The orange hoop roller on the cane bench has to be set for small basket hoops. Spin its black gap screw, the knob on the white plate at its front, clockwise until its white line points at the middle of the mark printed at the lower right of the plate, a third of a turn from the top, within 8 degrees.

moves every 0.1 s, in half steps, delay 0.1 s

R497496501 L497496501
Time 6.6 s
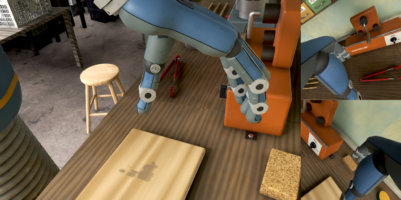C535 R510571342500600500600500497153t526483696i537667699m507668700r478668694e407420339 L495551467500600500400500503153t526517696i537333698m507332700r478331694e389403477

Rt511506502i500505498m500501500
Rt559542501i503524489m500514498r499506498
Rt592589480i506545473m500536493r498519493
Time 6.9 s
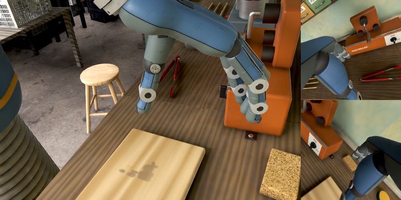C535 R510571342500600500600500497153t528484697i537668698m507668700r478668694e407420339 L495551467500600500400500503153t526517696i537333698m507332700r478331694e389403477

Rt582629447i509554461m501555481r494546477
Rt519638425i507537470m501558468r494547474
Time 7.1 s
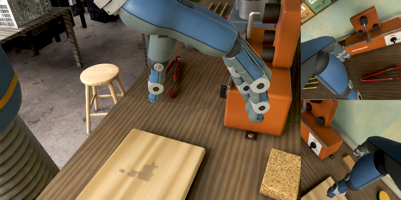C535 R510571342500600500600500497140t585520697i540688689m507684698r477675691e407420339 L495551467500600500400500503153t526517696i537333698m507332700r478331694e389403477

Rt474600440i504520481m501532478r494538472
Rt470548471i502509490m500516485r497514487
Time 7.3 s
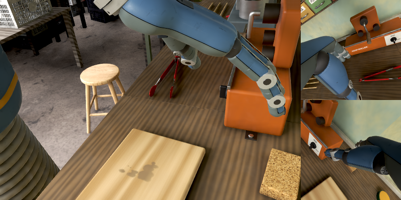C535 R511571343500600500600500497082t630612650i545717668m508724681r473711674e407420339 L495551467500600500400500503153t526517696i537333698m507332700r478331694e389403477

Rt483513495i501506494m500505495r499504496
Rt494494511i503493506m500467522r501481515
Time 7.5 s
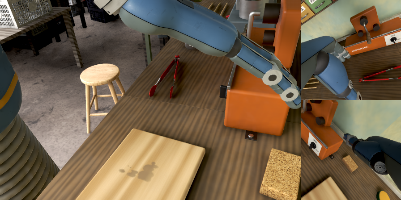C535 R510571342500600500600500497043t601660622i546721664m508737670r470726661e407420339 L495551467500600500400500503153t526517696i537333698m507332700r478331694e389403477

Rt486482522i504479517m501375527r505409532
Rt474472525i504462526m501330468r510346489
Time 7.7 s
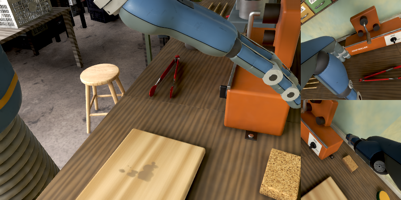C535 R510571342500600500600500497042t597660625i547721664m508734673r470722665e407420339 L495551467500600500400500503153t526517696i537333698m507332700r478331694e389403477

Rt464474518i503472517m501369411r510361424
Rt473482508i501485507m501447412r507427405
